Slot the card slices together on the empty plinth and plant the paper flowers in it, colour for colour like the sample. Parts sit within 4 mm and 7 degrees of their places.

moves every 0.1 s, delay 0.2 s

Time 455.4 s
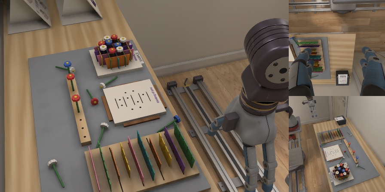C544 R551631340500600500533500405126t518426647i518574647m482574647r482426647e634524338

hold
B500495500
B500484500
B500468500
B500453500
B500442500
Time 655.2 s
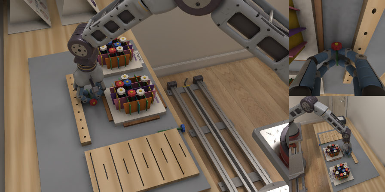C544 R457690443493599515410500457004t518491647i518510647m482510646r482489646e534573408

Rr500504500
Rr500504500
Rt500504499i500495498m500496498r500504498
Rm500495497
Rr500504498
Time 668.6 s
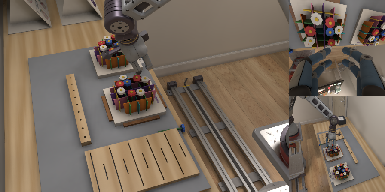C544 R500657446517589543453469583030t518477647i518523646m482523647r482477647e560543396

hold
R501503499500500500500
R500500500
hold
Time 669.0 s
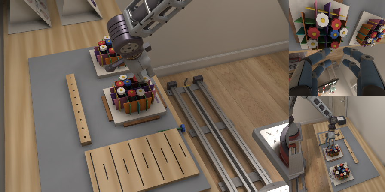C544 R501661443513585551449462577032t518476647i518524646m482524647r482476647e559544393

hold
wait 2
R500508503
R501516505
R501520506
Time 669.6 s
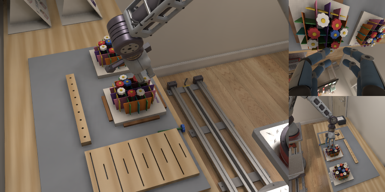C544 R501661443513585551449461577032t518476646i518524646m482524647r482476647e559544393

R502515505501500500500
R501509503
R501503501
hold
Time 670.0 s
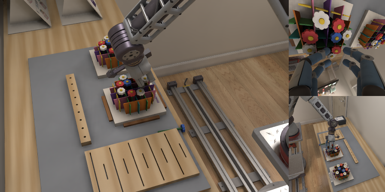C544 R501668446513584552449461576032t518476646i518524646m482524647r482476647e556547395

Rt500502500i500499500m500498500r500502500
Rt500505500i500495500m500495500r500505500
Rt500508500i500492500m500491500r500508500
Rt500507500i500490500m500495500r500505500
Rt500502500i500499500m500495500r500505500
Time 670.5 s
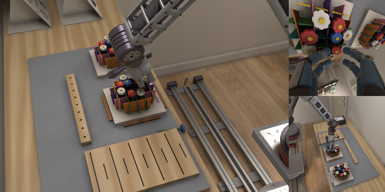C544 R501668446513584552449461576029t518478646i518523646m482522647r482478647e555547395

Ri500498499m500499499r500501499
Rt500502499i500498499m500498500r500501500
Ri500497499
hold
hold
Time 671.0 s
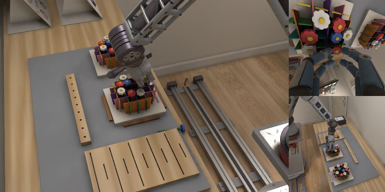C544 R501668446513584552449461576021t518482647i518519647m482515646r482484646e555547395

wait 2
R499493502496502500500
R497486504492504500500
R496480508486507499500
R495481509482509499500
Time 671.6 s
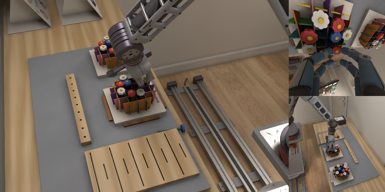C544 R501667446514586549450464579021t518482647i518519647m482515647r482484647e556547396

R494481511479511499500
R494482511480511499500
R495484509483509499500
R496489506488506499500
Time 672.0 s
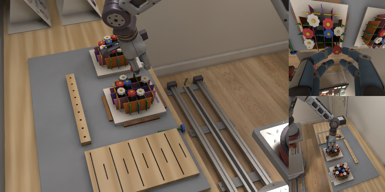C544 R499659449520595524461485591020t518482647i518519647m482515647r482484647e558546402

R498494503493503500500
hold
hold
hold
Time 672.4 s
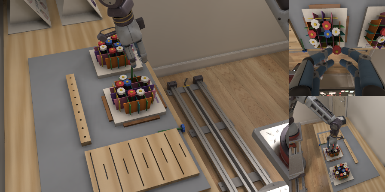C544 R498655451522597508467499594020t518482647i518518647m482515647r482484647e558549408

hold
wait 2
R501509500
R502517501
R502523501
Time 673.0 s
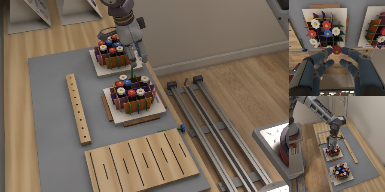C544 R498655451522597508467499594020t518482647i518518647m482515647r482484647e558549408

R502522501
R501519500
R501515500
R500510500
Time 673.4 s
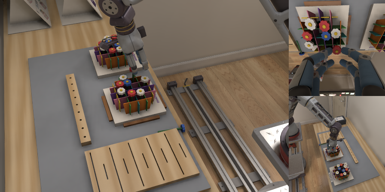C544 R499664451522597508467499595020t518482647i518518647m482515647r482484647e555551410

R500507500
hold
hold
hold
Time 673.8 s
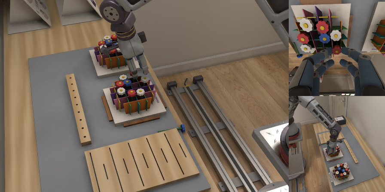C544 R499668451522597508467499595020t518482647i518518647m482515647r482484647e554553411

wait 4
R498503500501500498500
R498505499501500497500
R498505499
hold
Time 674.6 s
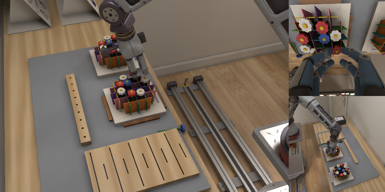C544 R498668451523597509467499594020t518482647i518518647m482515647r482484647e553553411

hold
hold
Ri500499500
Rt500501500
Rt500499500i500501500
